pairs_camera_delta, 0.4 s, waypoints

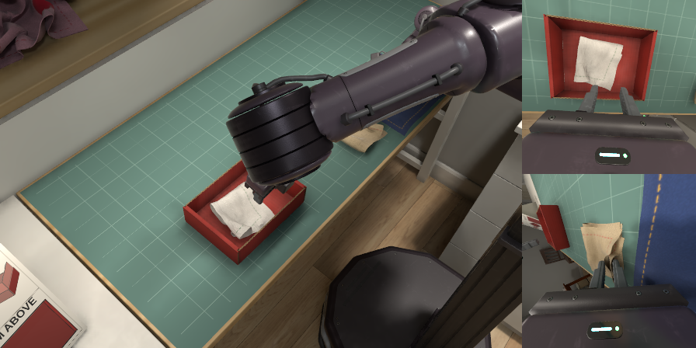R 295 -146 1326, -53 84 15, 41 9 91, 14. L 12 36 1064, -12 43 89, 67 -63 40, 40. Base. Camera 979, 3 -61 -79

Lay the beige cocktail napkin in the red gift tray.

R: position x=+21 y=-25 z=+15 rotation rx=+0.3 ry=+0.4 rz=-0.3 | L: position x=+0 y=+0 z=+0 | base forward=+0 left=+0 turn_left=+0.0
